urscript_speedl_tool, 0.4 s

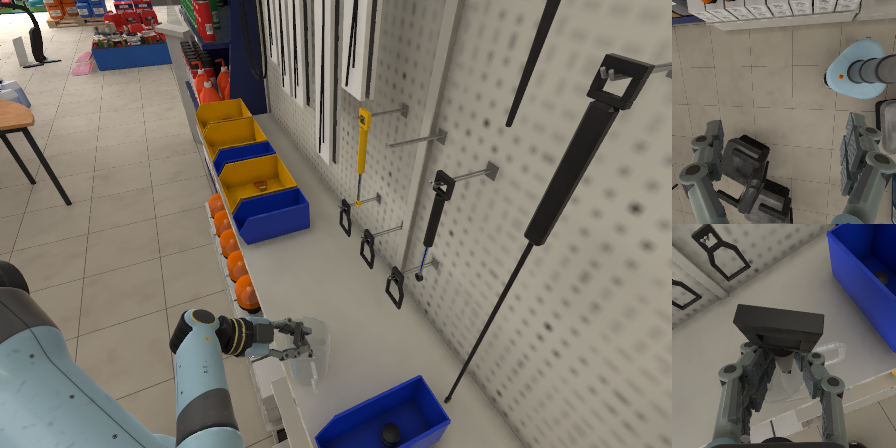R -55 673 399, 75 59 31, 10 35 -93, 20. L -865 333 615, 13 95 27, 37 21 -91, 104. Camera 854, 1 66 76, 100 -2 0

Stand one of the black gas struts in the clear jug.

speedl(in_tool([-0.012, 0.046, -0.003, 0.13, 0.10, 0.26]), a=5) # right
rq_move(225) # right
speedl(in_tool([0.000, 0.000, 0.000, 0.00, 0.00, 0.00]), a=5) # left
rq_move(0) # left
